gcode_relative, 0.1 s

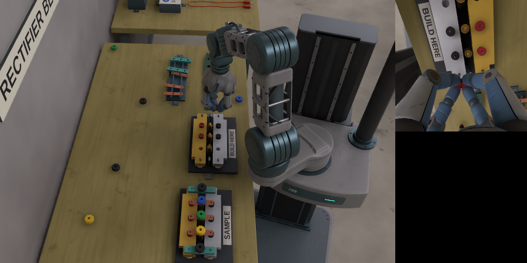R -54 -313 97, -1 0 -100, -63 -78 1, 13, tips 0 -15 157, 16 0 157, 0 17 157, -16 0 157. Base. Camera 960 -83 1122, -64 -19 -75, -30 96 1

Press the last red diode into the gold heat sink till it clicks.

G91 G1 X22.9 Y-1.4 Z-0.3 A-0.1 B0.2 C1.3 S0.0
